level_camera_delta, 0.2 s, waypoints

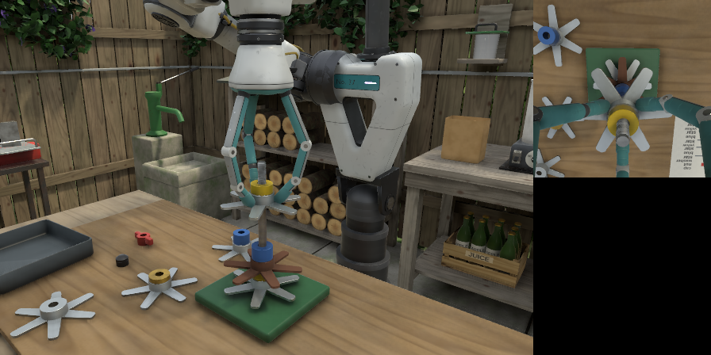R -9 191 538, 0 100 0, 33 0 -94, 33, tips 0 -22 198, 21 12 200, -20 12 199. Base. Camera 376, 0 29 96, 100 1 0

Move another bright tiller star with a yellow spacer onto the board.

R499437499500500500485t500520494i473485489m527484489
